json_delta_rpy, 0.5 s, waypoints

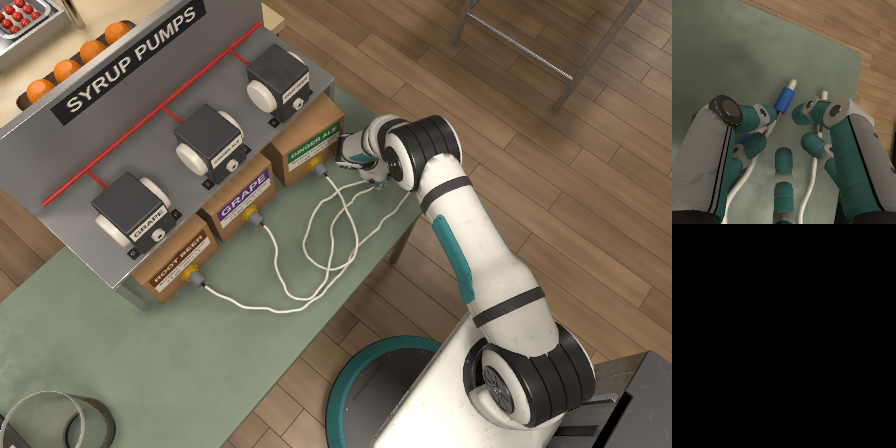R 525 -390 68, -19 -53 -83, -81 56 -17, 35, tips 0 -25 147, 24 -8 146, 15 20 147, -15 20 147, -24 -8 147. Base. Camera 245 256 1321, 21 -31 -93, -77 -64 4

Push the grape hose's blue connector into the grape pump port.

{"arm": {"position": {"x": -9.9, "y": -32.0, "z": -48.2}, "rotation": {"roll": -0.4, "pitch": -0.1, "yaw": -4.7}, "thumb": {"thumb_x": 0.0, "thumb_y": -0.1, "thumb_z": -0.4}, "index": {"index_x": -0.2, "index_y": -0.1, "index_z": -0.1}, "middle": {"middle_x": -0.2, "middle_y": 0.0, "middle_z": -0.1}, "ring": {"ring_x": 0.4, "ring_y": 0.2, "ring_z": -0.5}, "little": {"little_x": 0.6, "little_y": 0.4, "little_z": 0.0}}, "base": {"forward": 0.2, "left": -0.1, "turn_left": 0.0}}
